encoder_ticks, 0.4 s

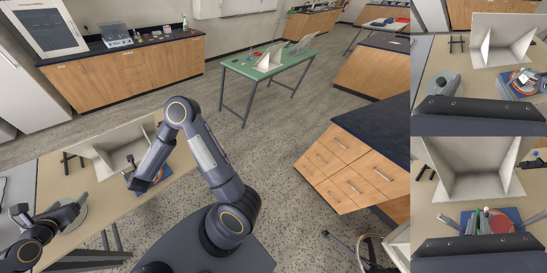R joints -15 58 24 113 56 -60 128, 516 22 104, 76 1 -65, 1 -100 0, 7. L joints 55 13 40 135 -28 -17 165, 465 256 200, 80 -21 -57, -25 -97 0, 81. Torso joints 592. Base. Head -37 49. Camera 35 -46 743, 52 -40 -75, -61 -80 0
1881,2705,2319,3330,2689,1366,3504,7,2679,2198,2499,3581,1734,1853,3926,81,592,0,0,2048,1623,2601

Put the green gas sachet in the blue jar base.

1869,2739,2301,3356,2605,1298,3587,0,2679,2199,2499,3580,1734,1853,3925,81,592,0,0,2048,1624,2601
